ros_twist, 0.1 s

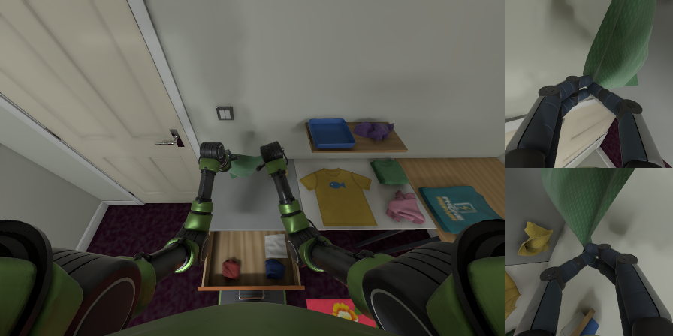R 661 -73 1077, 77 18 -62, 44 55 71, 0, tips 0 -1 143, 12 3 146, -12 4 146. L 659 123 1062, 76 -7 -64, -64 -22 -73, 0, tips 0 7 145, 12 -4 145, -12 -5 147. Base. Head 0 55. Camera 107 0 1757, 57 0 -82, 0 -100 0

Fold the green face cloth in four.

right_twist: {linear: {x: 0.000, y: 0.000, z: 0.000}, angular: {x: 0.00, y: 0.00, z: 0.00}}
right_gripper: {position: 0.000}
right_thumb: {thumb_x: 0.000, thumb_y: 0.000, thumb_z: 0.000}
right_index: {index_x: 0.000, index_y: 0.000, index_z: 0.000}
right_middle: {middle_x: 0.000, middle_y: 0.000, middle_z: 0.000}
left_twist: {linear: {x: 0.000, y: 0.000, z: 0.000}, angular: {x: 0.00, y: 0.00, z: 0.00}}
left_gripper: {position: 0.000}
left_thumb: {thumb_x: 0.000, thumb_y: 0.000, thumb_z: 0.000}
left_index: {index_x: 0.000, index_y: 0.000, index_z: 0.000}
left_middle: {middle_x: 0.000, middle_y: 0.000, middle_z: 0.000}
cmd_vel: {linear: {x: 0.000, y: 0.000}, angular: {z: 0.00}}
head: {pan: 0.00, tilt: 0.00}
